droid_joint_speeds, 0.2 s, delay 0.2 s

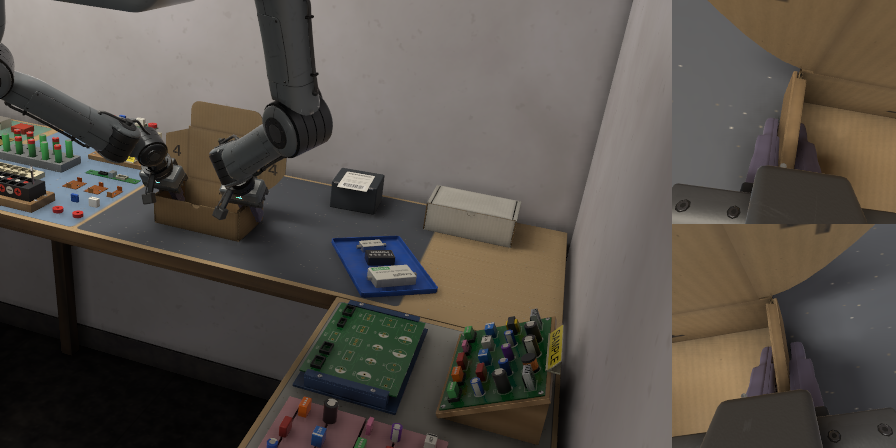R joints 7 13 -61 70 26 -43 40, 431 -84 34, 58 -3 -82, 0 -100 4, 15. L joints 3 16 -50 73 19 -39 39, 432 127 26, 56 0 -83, 0 -100 0, 13. Torso joints 773. Base. Camera -976 -685 736, 87 25 -42, 31 -95 9

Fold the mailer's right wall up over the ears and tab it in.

[0.00, 0.00, 0.00, 0.00, 0.00, 0.00, 0.00, 0.90, 0.00, 0.00, 0.00, 0.00, 0.00, 0.00, 0.00, 1.00, 0.000, 0.000, 0.000, 0.00]
